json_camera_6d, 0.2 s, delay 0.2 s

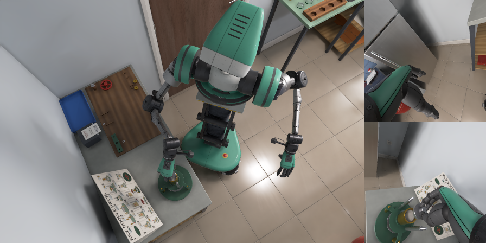R -59 273 1304, 5 38 92, -30 89 -35, 7, tips 15 36 124, 24 58 125, 6 58 125, -10 43 56, -22 42 50. L 575 258 1475, 5 37 93, 18 -92 36, 96, tips 15 12 123, 21 -101 126, 4 -106 126, -13 -107 122, -28 -104 102. Base. Camera 1609, -5 -39 -92
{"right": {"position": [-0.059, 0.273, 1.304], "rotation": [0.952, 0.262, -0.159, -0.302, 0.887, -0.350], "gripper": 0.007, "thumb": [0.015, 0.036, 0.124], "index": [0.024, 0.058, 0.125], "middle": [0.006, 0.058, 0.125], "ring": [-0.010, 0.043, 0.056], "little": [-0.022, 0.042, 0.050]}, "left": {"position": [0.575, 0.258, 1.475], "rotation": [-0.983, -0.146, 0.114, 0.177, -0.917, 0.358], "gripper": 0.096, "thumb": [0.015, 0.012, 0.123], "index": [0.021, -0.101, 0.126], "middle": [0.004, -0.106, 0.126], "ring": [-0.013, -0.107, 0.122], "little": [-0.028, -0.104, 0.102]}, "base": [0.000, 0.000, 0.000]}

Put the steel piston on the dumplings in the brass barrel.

{"right": {"position": [-0.056, 0.288, 1.347], "rotation": [0.954, 0.255, -0.156, -0.295, 0.888, -0.352], "gripper": 0.000, "thumb": [0.016, 0.047, 0.120], "index": [0.022, 0.051, 0.122], "middle": [0.007, 0.053, 0.123], "ring": [-0.010, 0.043, 0.056], "little": [-0.021, 0.042, 0.050]}, "left": {"position": [0.575, 0.258, 1.475], "rotation": [-0.983, -0.146, 0.114, 0.177, -0.917, 0.358], "gripper": 0.096, "thumb": [0.015, 0.012, 0.123], "index": [0.021, -0.105, 0.125], "middle": [0.004, -0.106, 0.126], "ring": [-0.013, -0.107, 0.122], "little": [-0.028, -0.104, 0.102]}, "base": [0.000, 0.000, 0.000]}
